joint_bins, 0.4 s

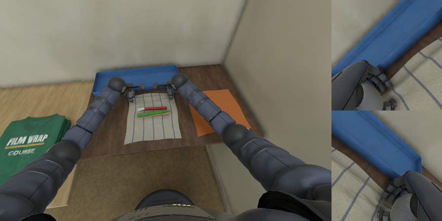R joints 44 10 -42 70 15 -67 32, 670 -75 15, 0 1 -100, 100 9 0, 21, tips 15 27 124, 21 63 126, 4 63 125, -12 65 121, -28 66 110. L joints 41 16 -37 75 18 -67 29, 667 145 15, 0 0 -100, -100 5 0, 23, tips 15 -26 124, 21 -65 125, 4 -63 125, -13 -66 121, -28 -67 110. Torso joints 762. Base. Head -5 53. Camera 122 -6 604, 60 -5 -80, -8 -100 0

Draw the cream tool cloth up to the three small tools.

128 128 128 128 128 128 128 15 128 132 128 128 122 128 128 123 128 128 124 128 128 122 128 128 128 128 128 128 128 128 24 129 124 128 128 132 128 128 133 128 128 132 128 128 135 128 128 128 128 128 128 128
